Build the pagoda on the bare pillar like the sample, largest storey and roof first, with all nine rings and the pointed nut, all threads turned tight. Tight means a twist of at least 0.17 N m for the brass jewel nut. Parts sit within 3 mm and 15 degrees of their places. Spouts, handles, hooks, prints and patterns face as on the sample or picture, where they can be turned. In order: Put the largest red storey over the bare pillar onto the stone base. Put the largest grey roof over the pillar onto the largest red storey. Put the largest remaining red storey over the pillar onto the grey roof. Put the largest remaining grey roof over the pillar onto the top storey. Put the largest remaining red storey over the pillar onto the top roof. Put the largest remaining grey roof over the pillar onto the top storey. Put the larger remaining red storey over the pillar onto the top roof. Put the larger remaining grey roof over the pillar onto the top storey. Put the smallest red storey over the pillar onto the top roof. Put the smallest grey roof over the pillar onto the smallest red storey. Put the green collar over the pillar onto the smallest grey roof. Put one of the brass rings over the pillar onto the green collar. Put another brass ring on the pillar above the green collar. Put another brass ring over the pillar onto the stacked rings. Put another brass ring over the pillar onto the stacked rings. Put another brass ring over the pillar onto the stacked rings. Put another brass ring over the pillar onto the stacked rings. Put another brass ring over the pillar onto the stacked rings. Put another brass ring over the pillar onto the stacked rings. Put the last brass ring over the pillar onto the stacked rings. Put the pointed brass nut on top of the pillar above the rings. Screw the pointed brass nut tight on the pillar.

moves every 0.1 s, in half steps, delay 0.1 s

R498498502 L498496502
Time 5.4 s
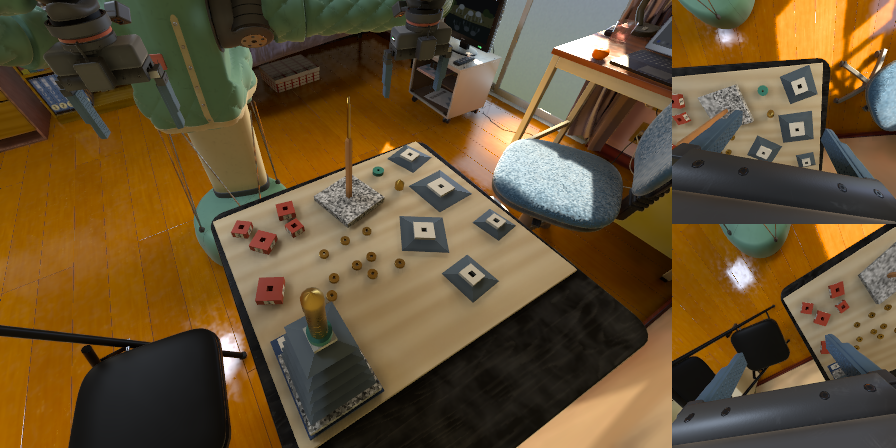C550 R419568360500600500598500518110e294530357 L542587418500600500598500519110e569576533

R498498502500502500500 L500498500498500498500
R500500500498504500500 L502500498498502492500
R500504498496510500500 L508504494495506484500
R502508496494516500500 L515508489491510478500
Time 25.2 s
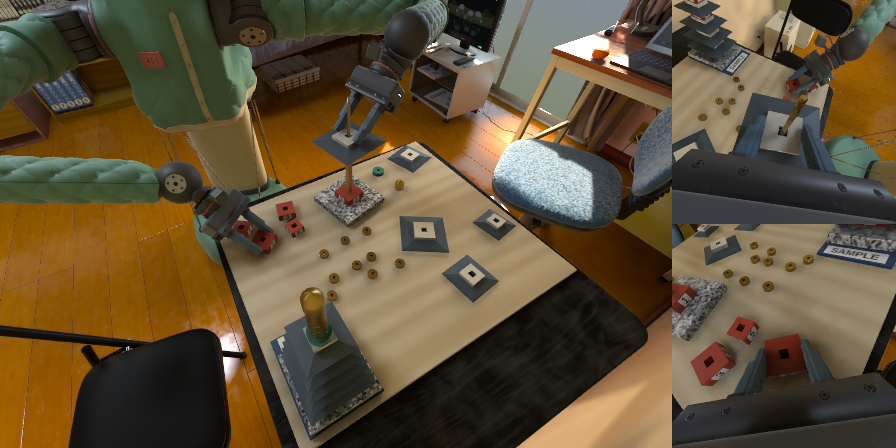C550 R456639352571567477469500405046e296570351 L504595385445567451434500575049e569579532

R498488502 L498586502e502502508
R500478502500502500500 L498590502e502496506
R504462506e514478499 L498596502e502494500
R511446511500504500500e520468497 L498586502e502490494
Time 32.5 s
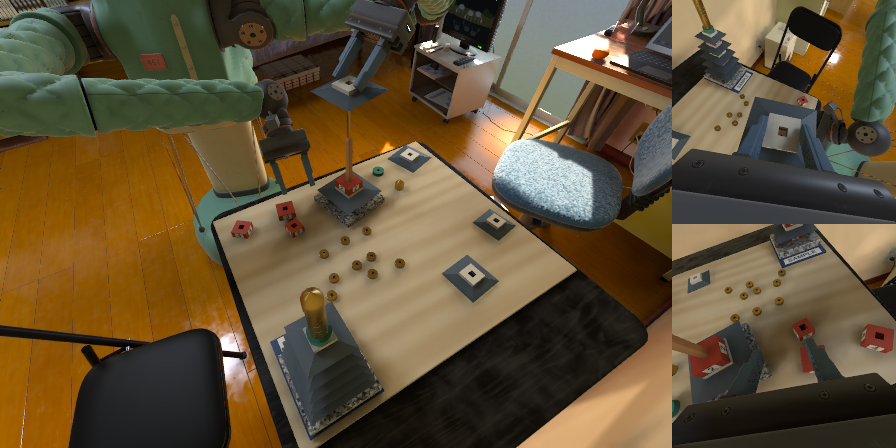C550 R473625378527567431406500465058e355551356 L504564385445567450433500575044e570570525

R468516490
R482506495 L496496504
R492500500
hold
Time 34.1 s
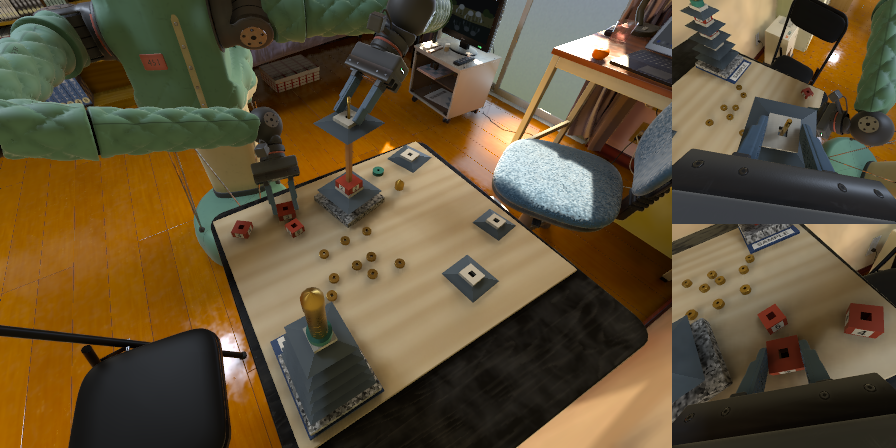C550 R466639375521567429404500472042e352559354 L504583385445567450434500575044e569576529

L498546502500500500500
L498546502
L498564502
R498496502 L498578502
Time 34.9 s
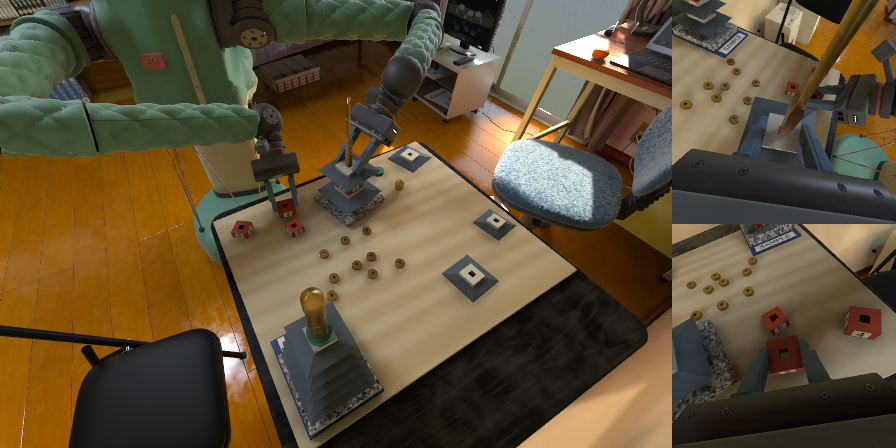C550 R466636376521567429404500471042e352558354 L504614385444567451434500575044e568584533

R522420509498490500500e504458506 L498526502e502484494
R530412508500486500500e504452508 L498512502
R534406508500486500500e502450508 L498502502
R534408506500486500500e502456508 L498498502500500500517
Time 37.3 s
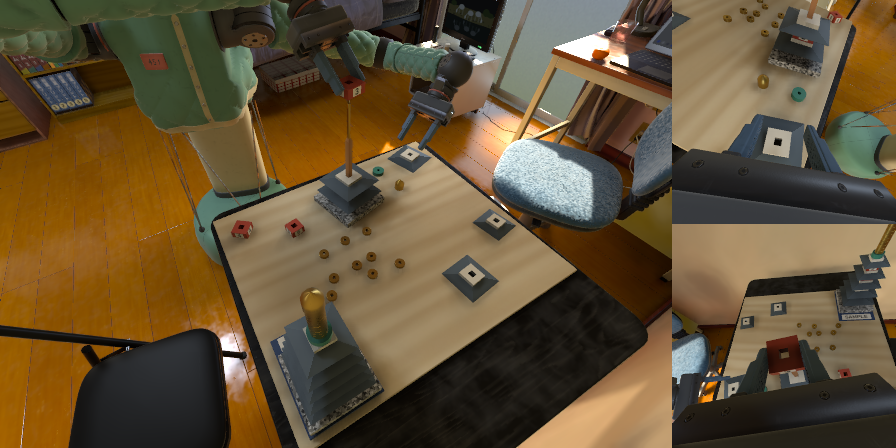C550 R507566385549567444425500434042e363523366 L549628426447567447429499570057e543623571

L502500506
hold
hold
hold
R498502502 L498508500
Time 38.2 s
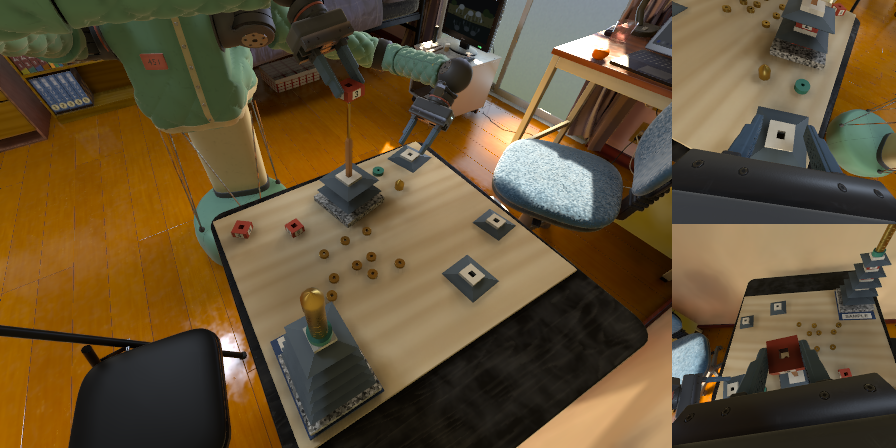C550 R506568385549567444425500434042e363524366 L550633426447567448429499571057e542624572

R498538502 L498514502500500500478
R498560502e512534493
R498576502e516542493
R498574502e518544493
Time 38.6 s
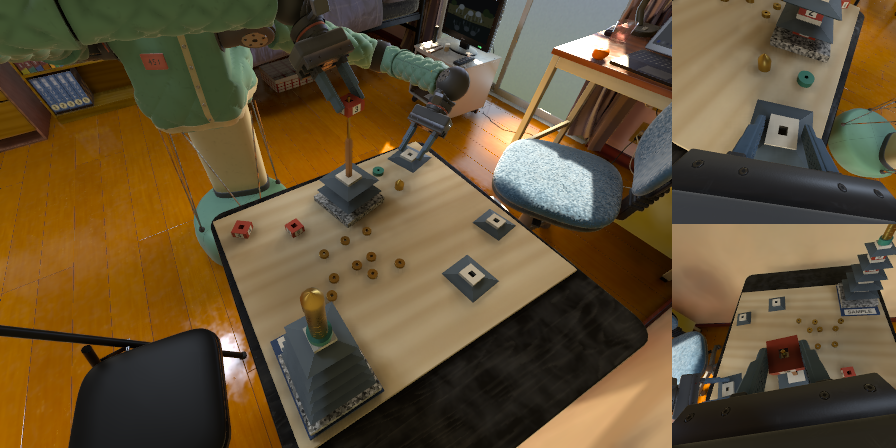C550 R507577385549567444425500434042e364528365 L550638426447567448429499571041e541626573

R498562502e514540493
R496550502e514534495
R496544504e514532497
R498552504e516536497
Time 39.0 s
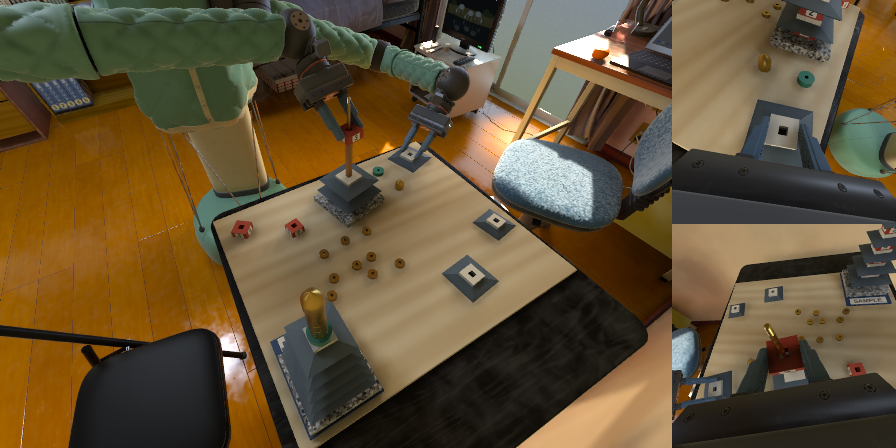C550 R506592385549567444425500434042e366535363 L550638426447567448429499571040e541625573

R498568502e518544497 L498494500
R498576502e520550497 L498488498
R498578502e518550497 L496480494
R498562502e518544499 L491462490
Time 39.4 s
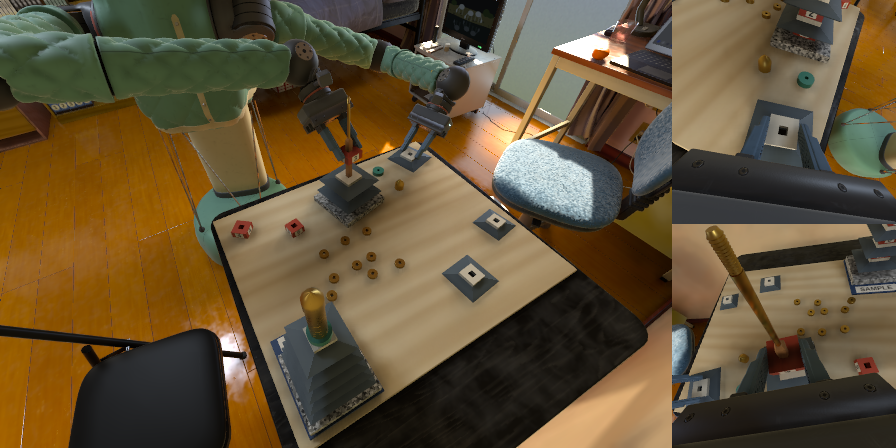C550 R506606385549567444425500434042e368543362 L550637426447567448429499571040e541625572

R498542502e512534499 L487446483
R498522502e510520501 L481430479
R498510502 L473420477498502500500
R498502502 L469416474e532468470
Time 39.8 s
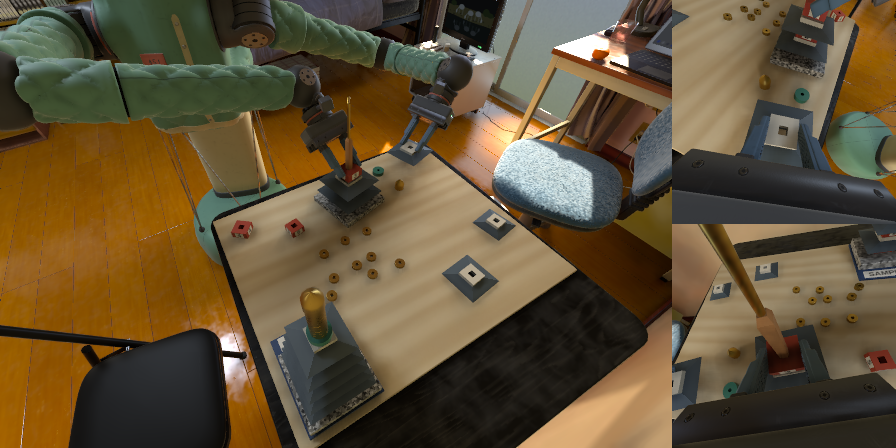C550 R507617385549567444425500434042e369549362 L548627422447567448429499571040e545622569

R498498502500500500517 L467418474500502500500e534462466
L465418476500502500500e532466464
L463420476e532462462
L461418476500502500500
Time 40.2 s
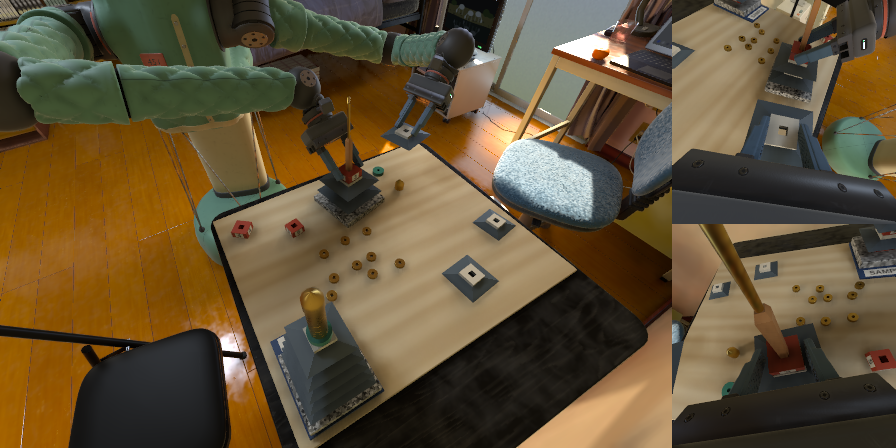C550 R507617385549567444425500434059e370549362 L541610417447567448430500572040e551615562

R496496502 L461418476
R490494509 L461420476498502500500
R479490521500496498495 L461422476
R460484538500490498500 L459420476500502500500
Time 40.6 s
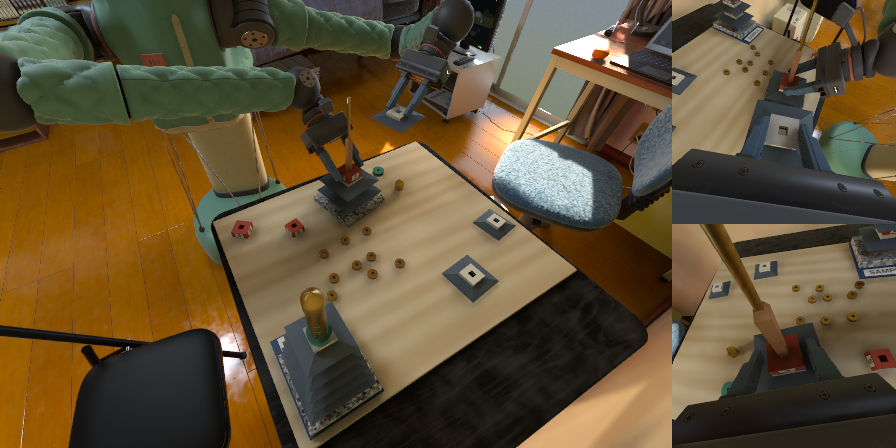C550 R506617386549567444425500433059e368549361 L533591411446567449431500572040e559605552

R442478547500482500500e459486486 L457418474500502500500e530440457
R428476536500478500500e439482481 L455420472e528436457
R423478516500476500500e419486476 L455426470498502500500
R417484486500474500500e395490473 L454430466
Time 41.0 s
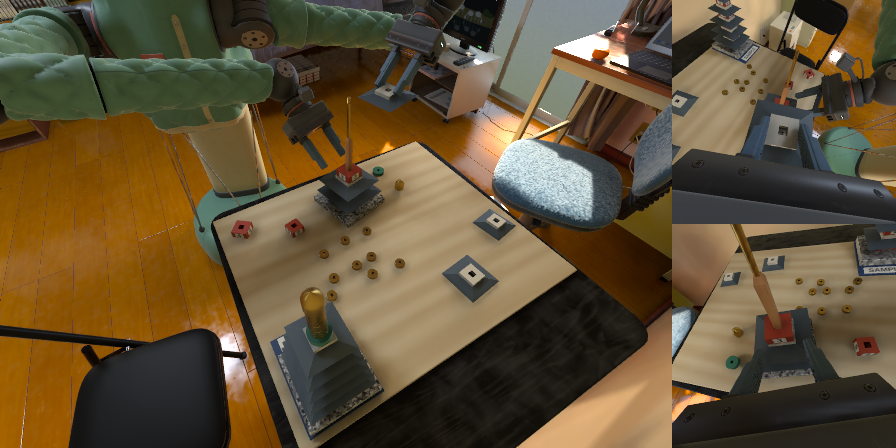C550 R495614393556566450433500426054e359546358 L525577405446567450432500573040e563595545

R414490462500472500500e377496474 L452436459500502502500
R415500448502472500500e369502477 L448450455
R415510442502472502500e369506483 L448464453500502500500
R415518442500470500500e372508491 L450482453
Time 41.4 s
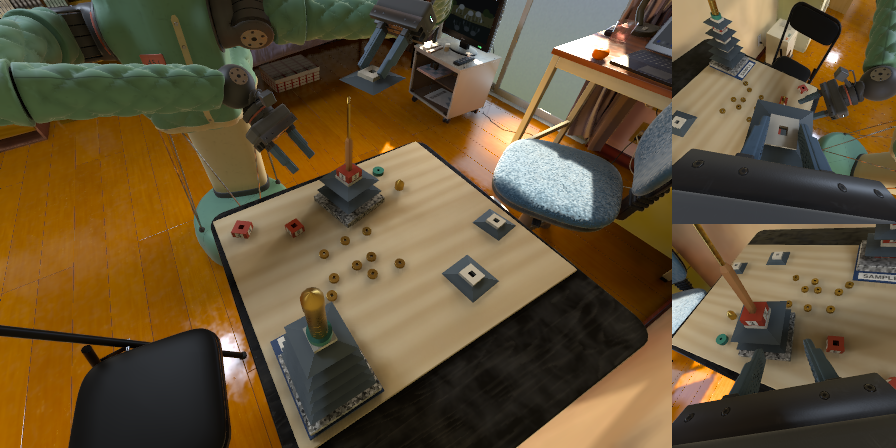C550 R477612387564566462449500414054e333544353 L515564396445567450433499574040e568581534

R419526446500470500500e382508498 L456498458
R421534448500470500500e394504505 L466506468
R422540452500472500500e405496509 L479506481
R422544452500476500500e417494512 L486504491
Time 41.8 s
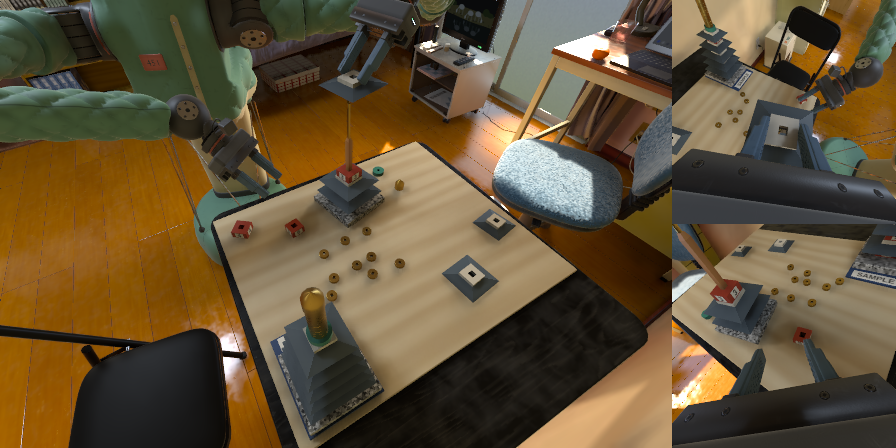C550 R460618374571567477470500405054e306544352 L506563387445567451433500575040e570571527

R428542456500482500500e437490513 L492500498
R442534465 L496498500
R459526474
R477516485
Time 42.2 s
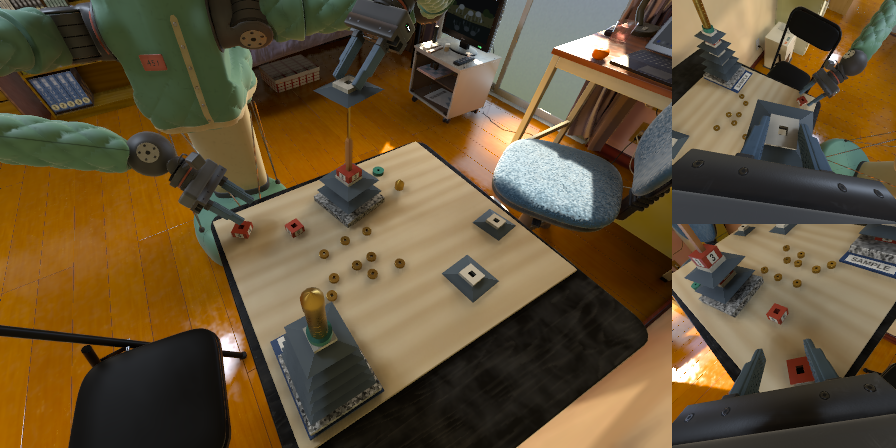C550 R445627365574566487483500402054e289544355 L504564385445567451433500574040e570569526

R488506493
hold
hold
R498498502 L496496502
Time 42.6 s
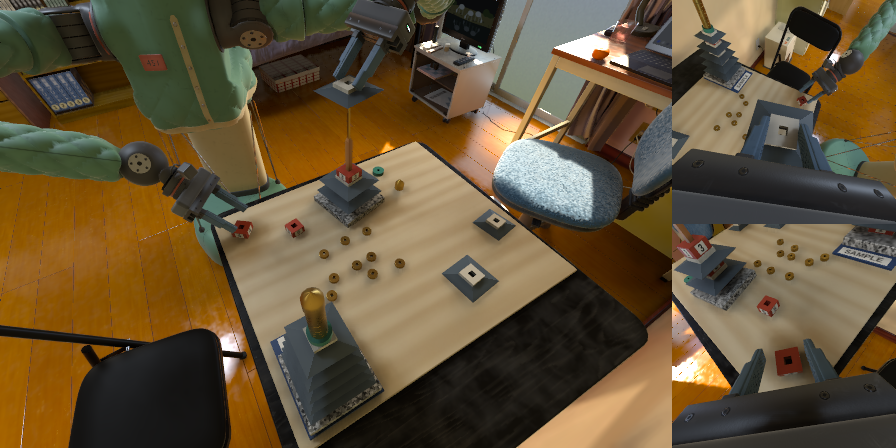C550 R442630362573567487482500402054e286545355 L504564385445567451433500575040e570569526

hold
hold
R498508502 L498502502500502500500
R498522502 L498508502
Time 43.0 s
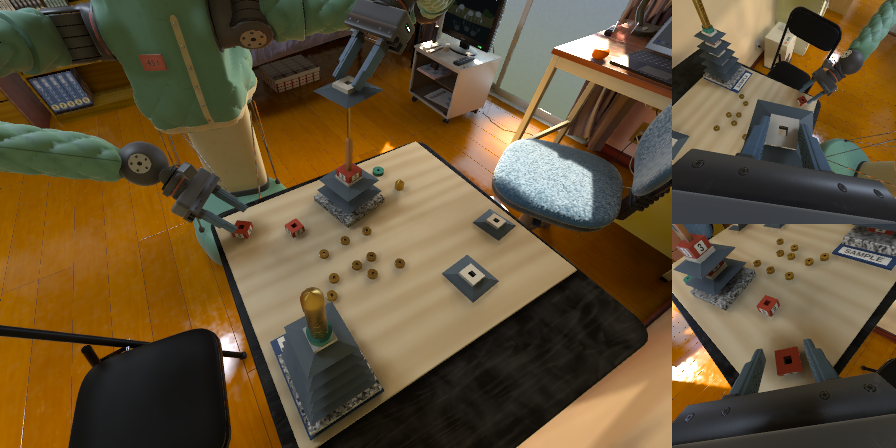C550 R442631362573567487482500402054e286546355 L504564385444567451434500575040e570569526

R498534502e514528493 L498512502
R498538500e516530493 L498516502
R498528502e508526492 L498530504
R498514504500500500478e506518494 L498546504
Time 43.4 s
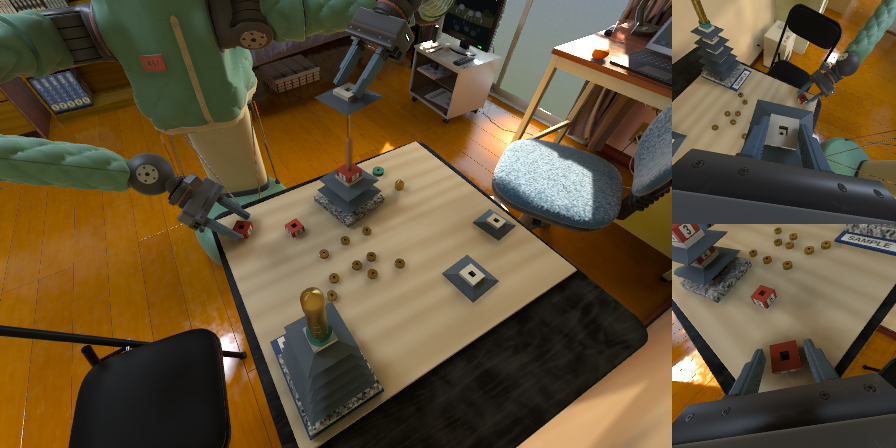C550 R442638362573567487482500402054e286551354 L504568385444567451434500575040e570571526

R498502502e506506496 L496566504
R498502502e512502499 L498582502
Re510498499 L498574502
L498560502
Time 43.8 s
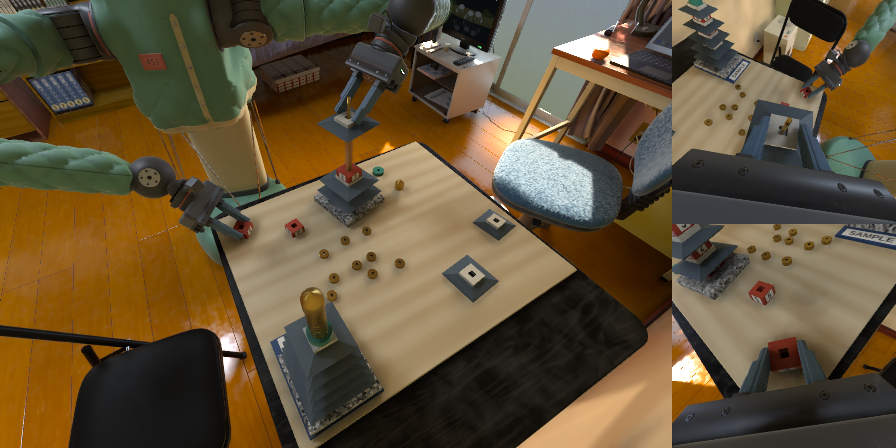C550 R442639362573567487482500402037e286554354 L504584385444567451434500575040e569575529

L498548502
L498552502
L498564502
R500496502 L498576502
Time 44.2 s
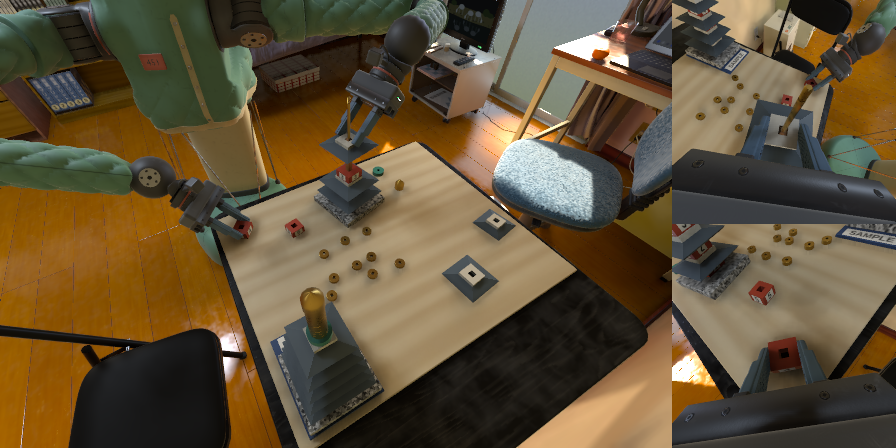C550 R442639362573567487482500402037e286554354 L504596385444567451434500575040e569578532

R504492504 L498566502
R510482507 L498548502
R522468509 L498528502
R534456510500502500500 L498514502
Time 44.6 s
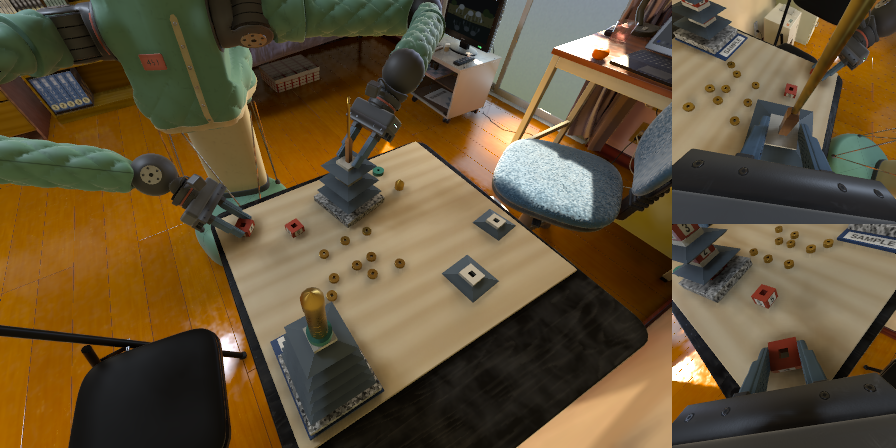C550 R444637363573567487482500402037e287553353 L504610385444567451434500575040e568580533

R546442510500510500500e552472495
R552434511500516500500e560474495 L498498502500500500517
R553428513498518500500e560476495
R551426513498518500500e562472497
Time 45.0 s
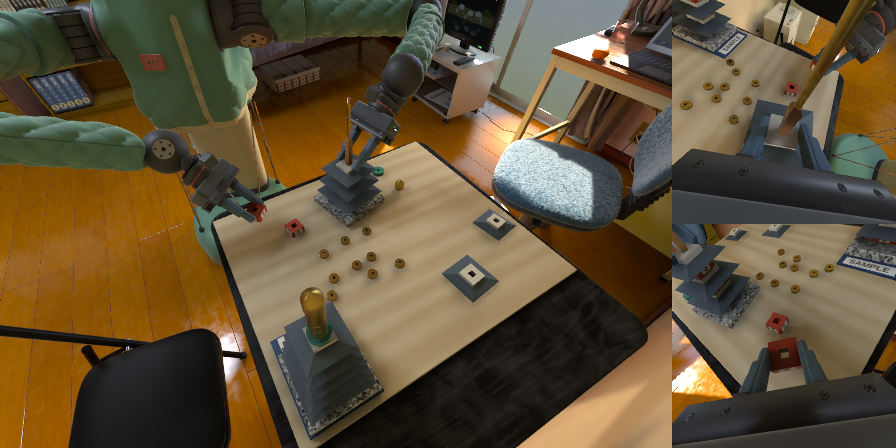C550 R454625365572567481475500403037e296547353 L504611385444567451434500575044e568581534

R549424513500518498500e558468499
R545426512500518498500e562466503 L500494504
R543424514500518500500e562462505 L507492510
R541422516500518500500e564458509 L521486515
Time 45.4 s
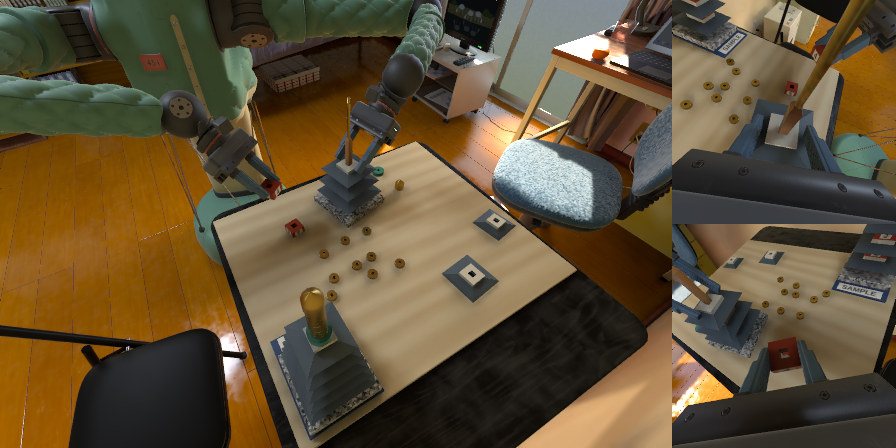C550 R465610367569567472462500408037e308539353 L505611385444567451434500575057e568581534

R541418516500518500500e562454511 L541478518e495510518
R541420516498518500500e561454513 L555470513500502500496
R539422518498518500500e563454517 L563468487500504500500
R539424520500518498500e563454519 L564468457500504498500
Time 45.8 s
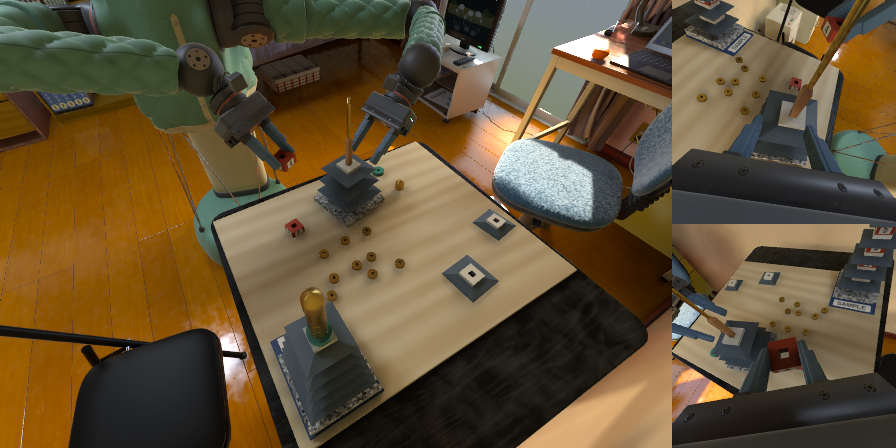C550 R474593371564567462450499414037e319529356 L515607388443567452435499576053e567584538

R541422520500520498500e565450523 L562476431500504498500
R541424522500518500500 L558486415500504500500
R545426526500518500500 L559496409500504500500
R549432529500518500500 L557504411498504500500
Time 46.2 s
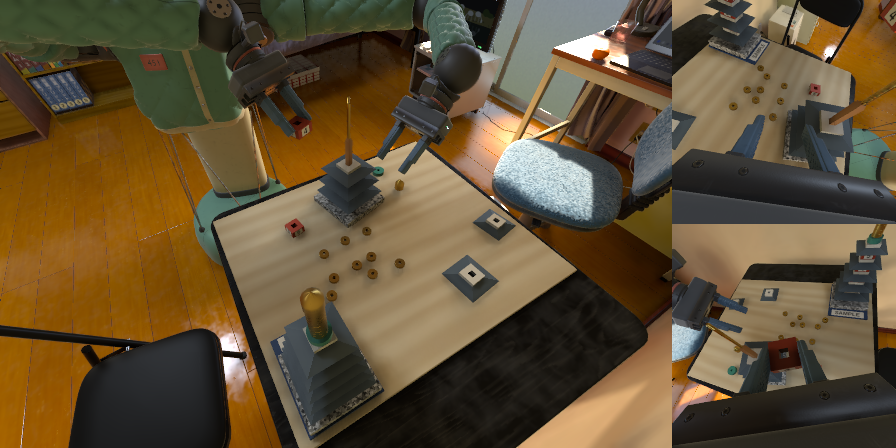C550 R483577375558567454438500421037e332517361 L529603372442567454437499578053e570573526

R556444531498518500500e586466532 L557516413498504498500
R562454531498518500500e594472537 L556524417500504498500
R563468529500516498500e590484533 L558532419500504500500e488426385
R557484525500512498500e581498526 L560538421e482430381
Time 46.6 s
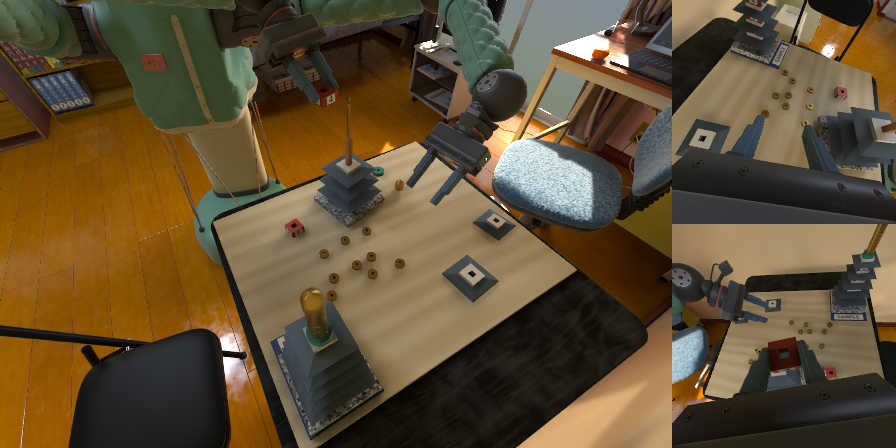C550 R498566382551567446427500431037e353507370 L543609351439567457441499581053e570552500

R543492518e563506519 L560542423498502498500e476438375
R527496513500502500500 L560550431498504498500e471456370
R514496509 L559552435e467470368
R506498504 L555552441e465486372
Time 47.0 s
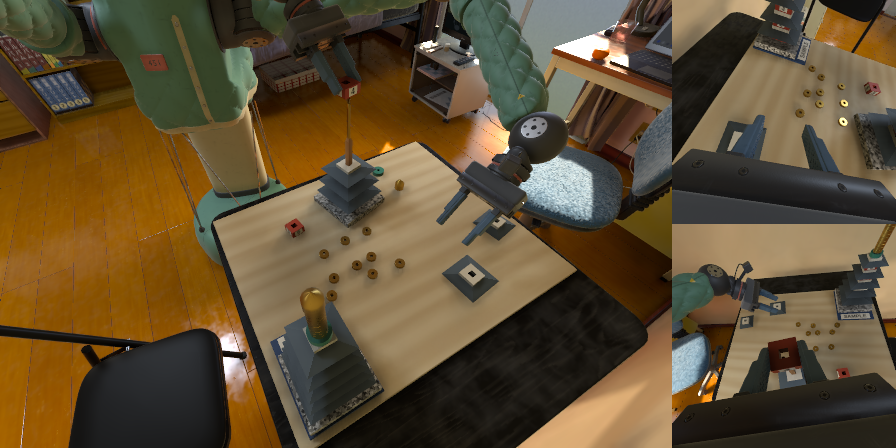C550 R506566385549567445425500434037e360507373 L555618337438566458443500582053e566542482

R502496504 L545544452e468500390
L530532469e478518419
R498496504 L519518485e485520443
L508506494e488514457
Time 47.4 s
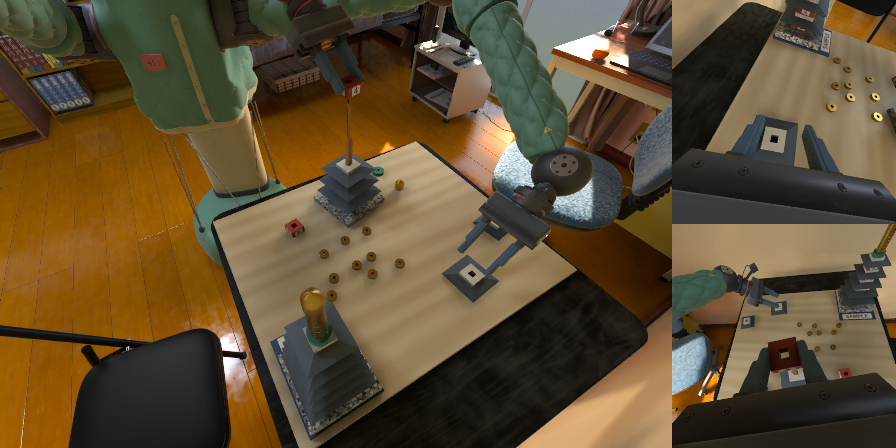C550 R507566385549567445425500433037e362506374 L565627327439566458443500582053e560540463

L502498498
hold
hold
hold
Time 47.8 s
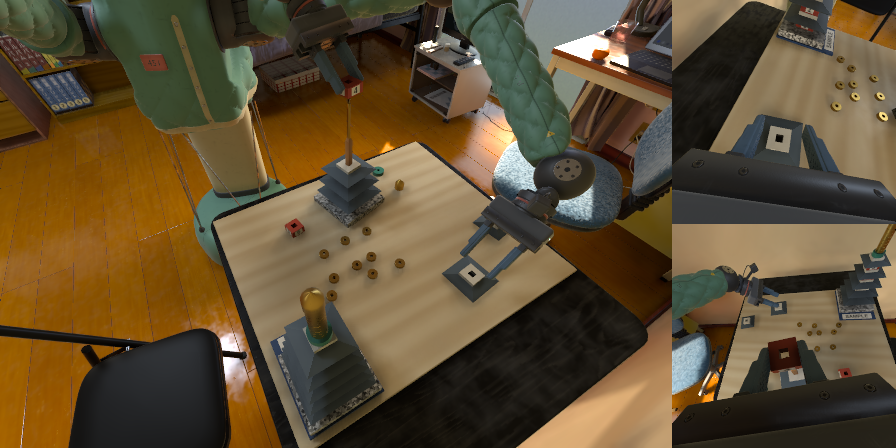C550 R506566385549567445425500434037e362507374 L565628327439567457443500582053e559539461

R498502502 L498508504
R498506502 L498522504
R498512500 L500534502e490524461
R498516500500502500500 L498536502e484514451
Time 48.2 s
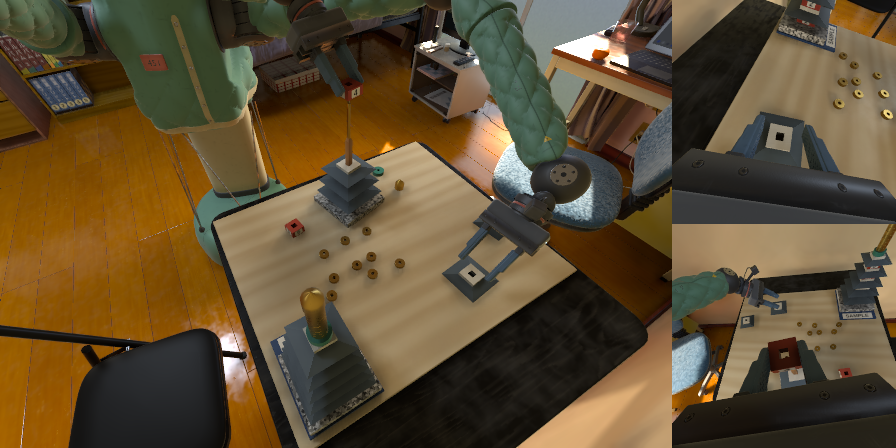C550 R506567385549567445425500434037e362507373 L565632327439567457443500582053e559541460

R496526502 L496524502e488516459
R496540504 L498510504500500500478e493520472
R498560504 Le495520476
R498576502 L498496502
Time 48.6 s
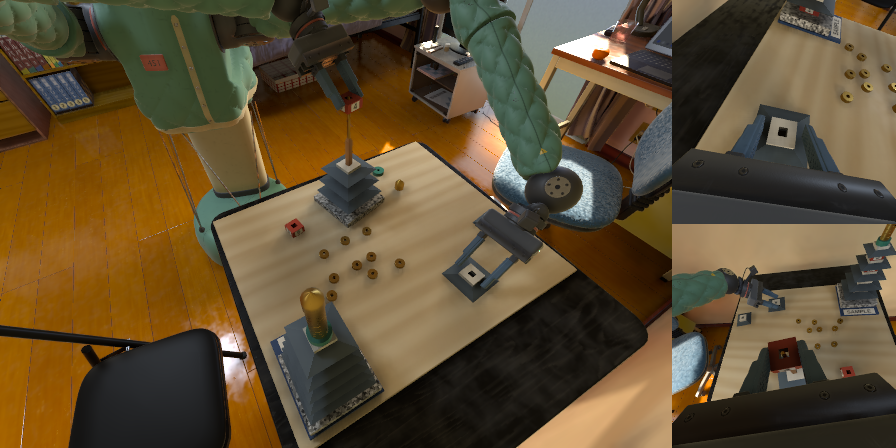C550 R506575385549567444425500434037e363510373 L565637327439566457443500582044e558541457

R498576502
R498562502
R498550504e520534493 L498496502500500498495
R498544504e518530495
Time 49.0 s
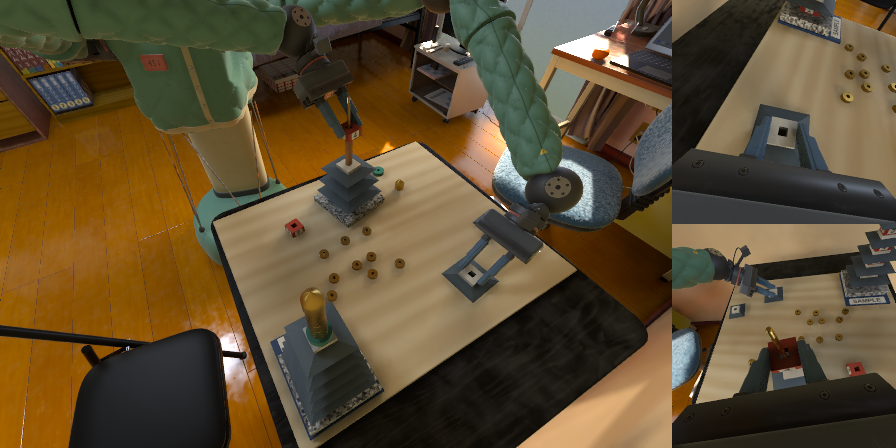C550 R506591385549567444425500434037e366518370 L565637327439566457443500582035e558541456

R498552502e520538493
R498564500e521550489
R498558500e520546491 L496486504
R498544504e518536495 L492470506
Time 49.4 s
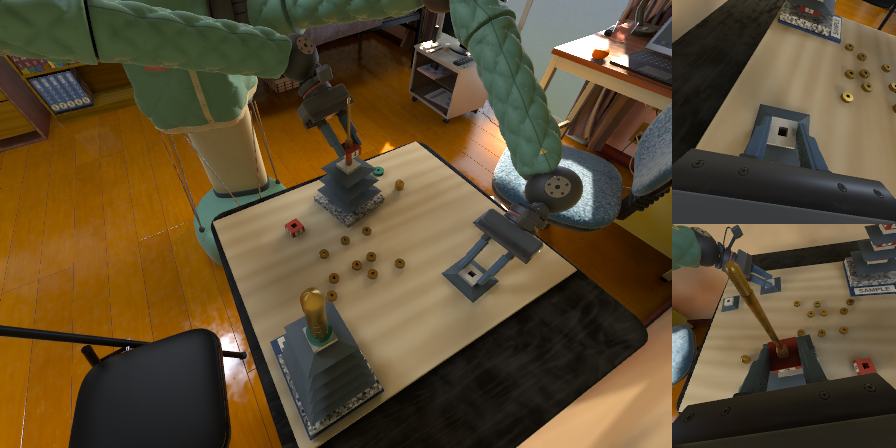C550 R507603385549567444425500434037e369524369 L565637327439567458443500582035e558541456

R496522504 L483444513
R496512504 L473424525
L464410534500498500500
R498498502500500500517 L460408542500496500500
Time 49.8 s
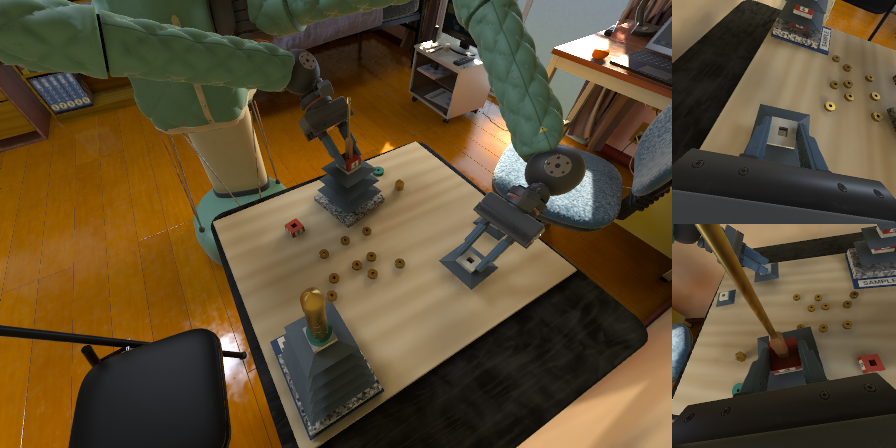C550 R506608385549567444425500434037e371528368 L561626330439567457443500582035e559535462

L456410546
L453412548502498500500
L451412550502498500500
R496496502 L451414550500496500500
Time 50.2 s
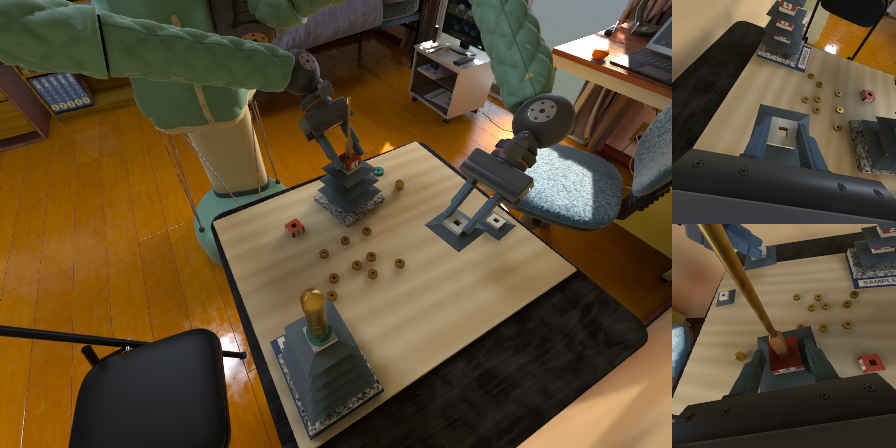C550 R507609385549567444425500434054e371528368 L552607339441567456440500580035e560524478

R491492510 L451416554
R483490519 L449416555500498500500
R468482532 L449416555500498500500
R456472540500500500495e486484499 L447420555502498500500e487466549
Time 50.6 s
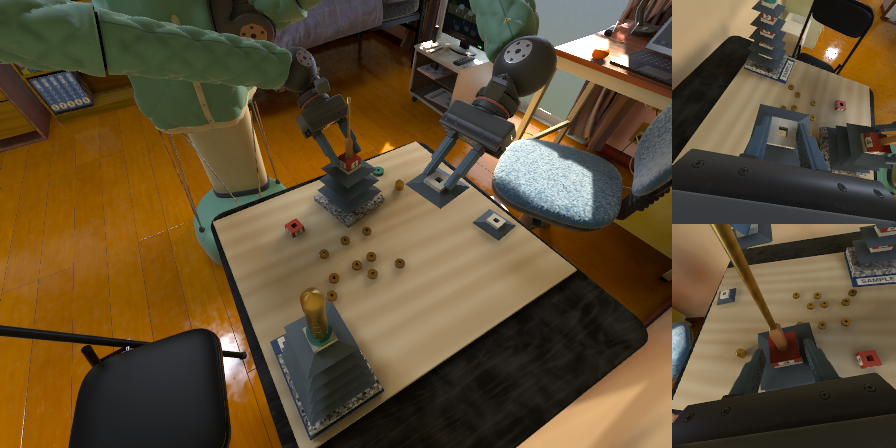C550 R504608387549567444425500434054e370527368 L542590351442567454438501579035e559515495

R450466531e478476499 L445422557502498500500e485464549
R449466515 L445424559500498500500e483464551
R452474492500502500500 L443430559500498500500e481468553
R457486470 L441436561500498500500e479470553
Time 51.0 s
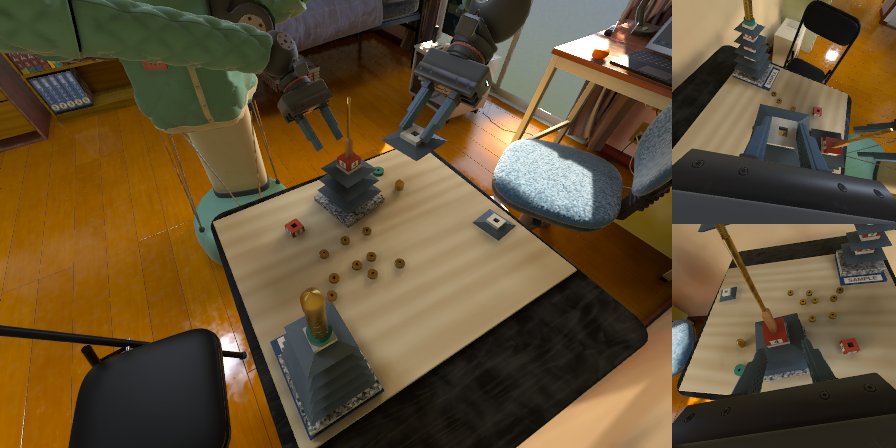C550 R494601393549567444425500434049e364521367 L531574363443567453436501577035e555506510

R461506444 L435442565500498500500e477470557
R461524432 L428450566500496502500e477472557
R462546430500502500500 L425470564
R465558432 L425486558502498500500
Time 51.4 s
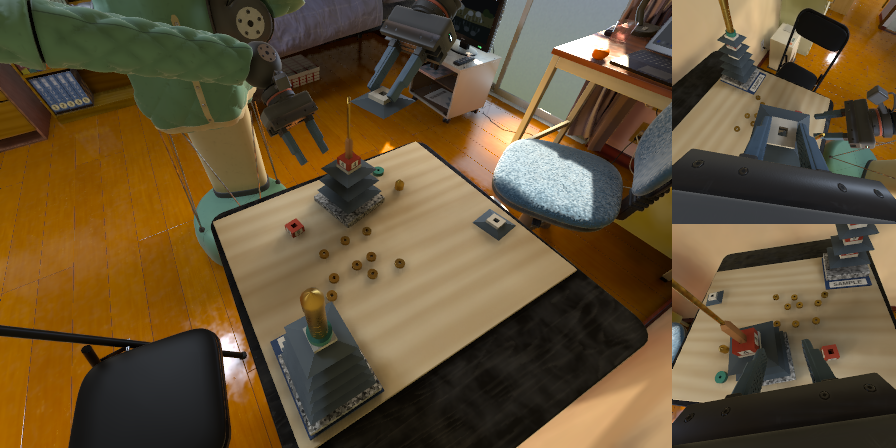C550 R486604380549567444424500435049e353522363 L517563376444567451434500575035e549498525

R467566438e473550477 L440498545
R465570444500502500500e475548479 L454502532
R464566452e477548481 L473504519
R466562462e479548483 L486500509
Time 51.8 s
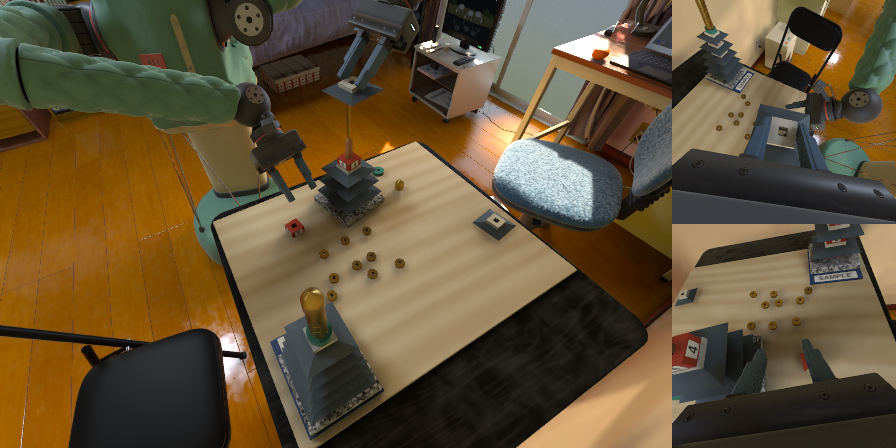C550 R479619367548567443423500436049e345532358 L505564385444567451434500575035e545493534

R471548474e485538487
R479532485 L496496504
R486516493
R490508497
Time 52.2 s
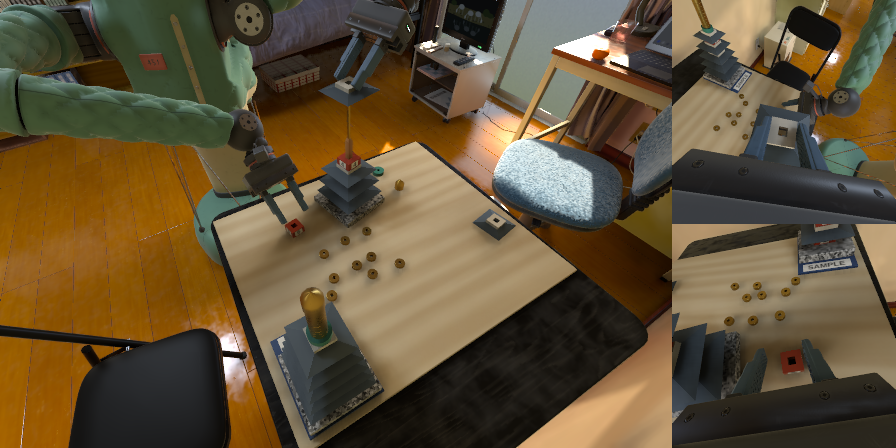C550 R474629362548567443423500436049e340539355 L504564385444567451434500575035e544493534

hold
R498498500
hold
hold
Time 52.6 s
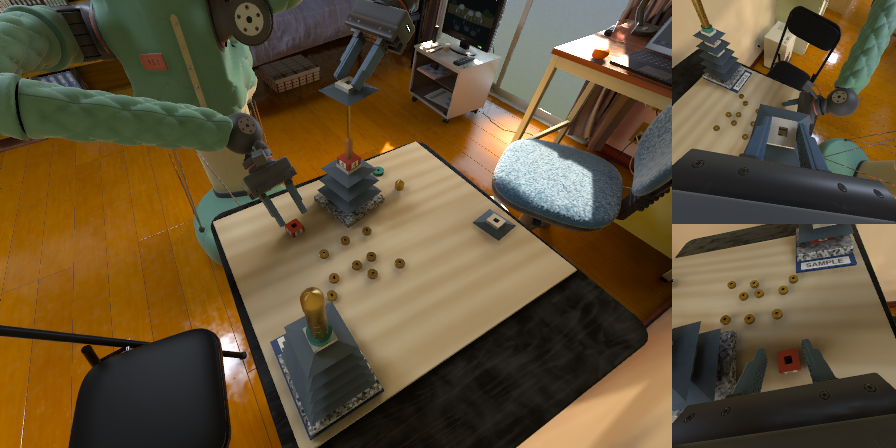C550 R473630361548567443423500436049e339540354 L504564385444567451434500575035e544493534

R498508502500502500500 L496500500
R498522502 L496506500
R498534502e516530497 L496514500
R498536500e514532497 L496520502
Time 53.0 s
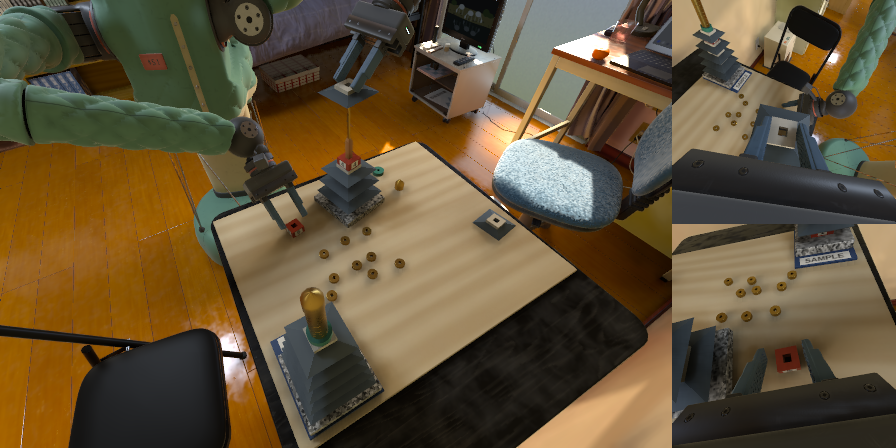C550 R473634361547567443423500437049e340542354 L504565385444567451434500575035e545494534

R498526502e514524499 L498530504
R498514502498500500479 L498546504
R498502502 L498566502e526530469
R498500502500500500500 L498584502e530536463
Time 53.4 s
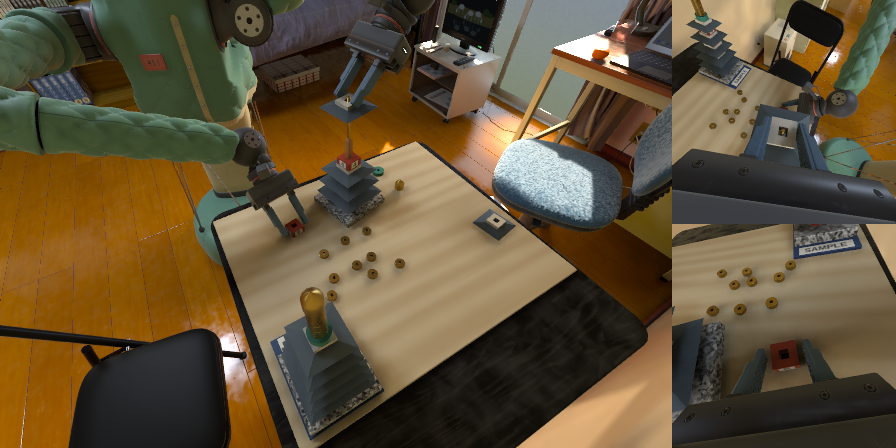C550 R473639361547567442423500437038e341546354 L504574385444567451434500575035e547496532

L498576502e530536465
L498558502e526532471
R498496502500500500494 L498550504e521528473
L498550504e521532473
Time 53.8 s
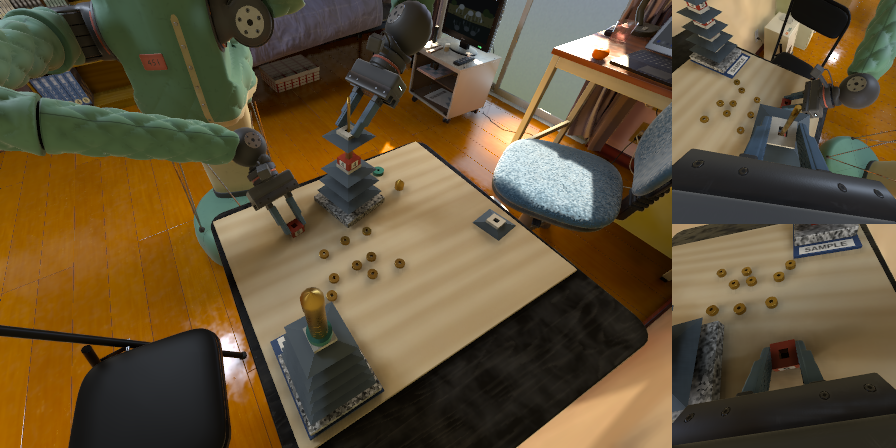C550 R473639361547567442423500437032e341546354 L504590385444567451434500575035e551502528

L498548502e521532473
L498544502
R498490502 L498528502
R500478504 L498514502
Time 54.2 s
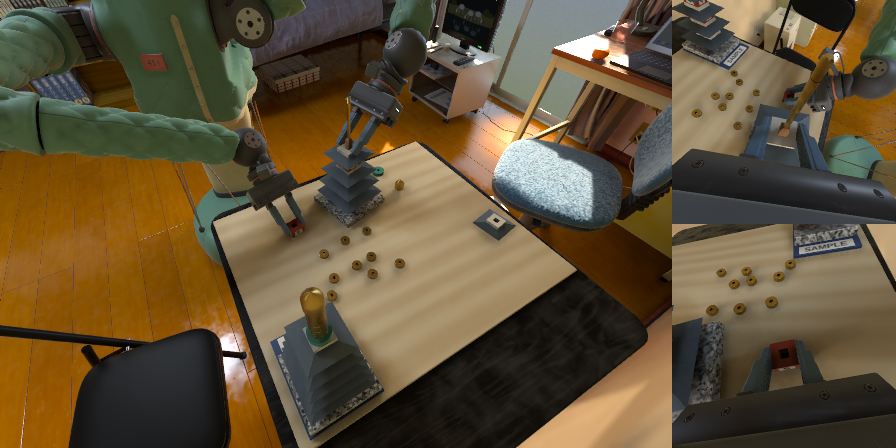C550 R473639361547567442423500437032e341546354 L504601385444567451434500575035e554507524

R502462508
R505448510e506472506 L498498502500500500518
R511432513e509460510
R517422513e511454513
